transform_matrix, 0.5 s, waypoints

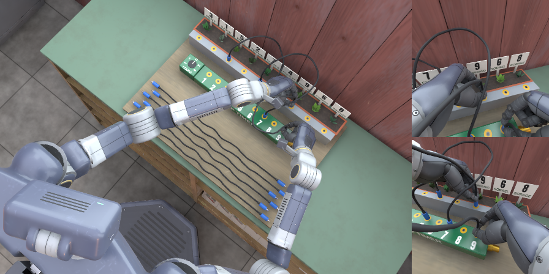R 644 -165 81, 9 55 -83, 99 0 12, 0, tips 19 40 124, 16 56 126, 7 45 63, -10 43 56, -22 42 51. L 716 -125 116, 13 -55 -82, -99 -7 -10, 0, tips 18 -43 123, 16 -60 126, 7 -45 63, -10 -43 56, -22 -41 51. Base. Camera 170 -211 1363, 21 17 -96, 64 -77 1
right matrix: -0.068 0.993 0.094 0.644 0.833 0.005 0.553 -0.165 0.548 0.116 -0.828 0.081; gripper: 0.000; thumb: 0.019 0.040 0.124; index: 0.016 0.056 0.126; middle: 0.007 0.045 0.063; ring: -0.010 0.043 0.056; little: -0.022 0.042 0.051
left matrix: 0.005 -0.992 0.126 0.716 -0.831 -0.074 -0.551 -0.125 0.556 -0.101 -0.825 0.116; gripper: 0.000; thumb: 0.018 -0.043 0.123; index: 0.016 -0.060 0.126; middle: 0.007 -0.045 0.063; ring: -0.010 -0.043 0.056; little: -0.022 -0.041 0.051
base: 0.000 0.000 0.000

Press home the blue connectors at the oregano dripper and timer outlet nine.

right matrix: -0.052 0.996 0.068 0.642 0.842 0.007 0.539 -0.165 0.537 0.086 -0.839 0.060; thumb: 0.016 0.052 0.120; index: 0.018 0.043 0.121; middle: 0.007 0.044 0.063
left matrix: 0.015 -0.993 0.114 0.714 -0.836 -0.075 -0.544 -0.122 0.549 -0.087 -0.831 0.087; thumb: 0.016 -0.051 0.120; index: 0.018 -0.045 0.122; middle: 0.006 -0.045 0.063; little: -0.021 -0.041 0.051
